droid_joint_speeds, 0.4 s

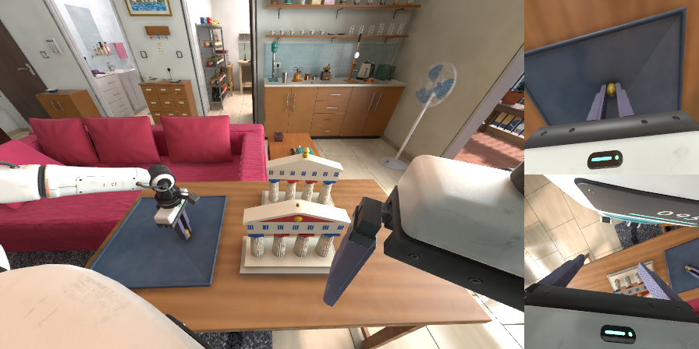R joints 115 23 -71 121 -54 101 -74, 248 -60 374, 0 0 -100, 1 100 0, 128. L joints 69 87 -96 106 -99 65 -43, 341 468 30, 0 0 -100, -90 -43 0, 20. Torso joints 390. Base. Camera 146 42 592, 69 38 -61, 48 -88 0

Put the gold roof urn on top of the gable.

[0.00, 0.00, 0.00, 0.00, 0.00, 0.00, 0.00, 0.00, 0.17, 0.13, 0.23, 0.19, 0.12, 0.39, 0.01, 0.94, 0.000, 0.000, 0.000, 0.000]
